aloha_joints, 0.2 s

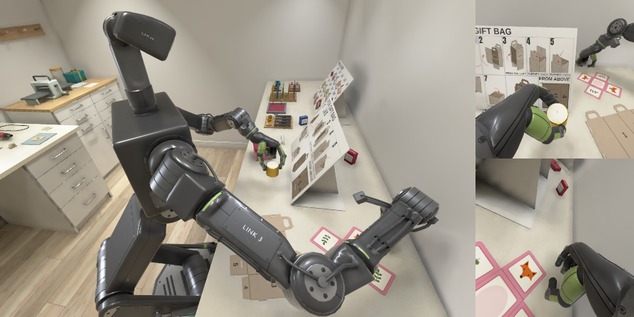R joints 47 57 -38 75 78 -69 -32, 541 -415 47, -7 -11 -99, 81 57 -12, 14, tips 17 26 106, 17 67 108, 6 43 74, -10 40 66, -21 39 60. L joints 47 27 -58 125 44 -70 72, 380 -67 131, -20 -56 -80, -94 33 1, 41, tips 15 -19 124, 23 -75 125, 7 -75 125, -10 -42 56, -22 -42 51. Torso joints 387. Base. Camera 17 -599 641, 32 74 -59, 90 -44 -7
[0.821, 0.470, -1.006, 2.183, 0.761, -1.225, 1.262, 0.43, 0.015, -0.019, 0.124, 0.023, -0.075, 0.125, 0.007, -0.075, 0.125, -0.010, -0.042, 0.056, -0.022, -0.042, 0.051, 0.815, 0.995, -0.668, 1.305, 1.368, -1.198, -0.558, 0.14, 0.017, 0.026, 0.106, 0.017, 0.067, 0.108, 0.006, 0.043, 0.074, -0.010, 0.040, 0.066, -0.021, 0.039, 0.060, 0.387, 0.000, 0.000, 0.000]

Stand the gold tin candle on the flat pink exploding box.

[0.822, 0.467, -1.008, 2.181, 0.760, -1.227, 1.263, 0.28, 0.016, -0.036, 0.121, 0.022, -0.066, 0.124, 0.006, -0.066, 0.123, -0.011, -0.042, 0.056, -0.021, -0.041, 0.052, 0.813, 0.996, -0.667, 1.300, 1.370, -1.197, -0.563, 0.14, 0.017, 0.026, 0.106, 0.018, 0.067, 0.107, 0.006, 0.043, 0.074, -0.010, 0.040, 0.065, -0.021, 0.039, 0.059, 0.387, 0.002, -0.003, -0.042]
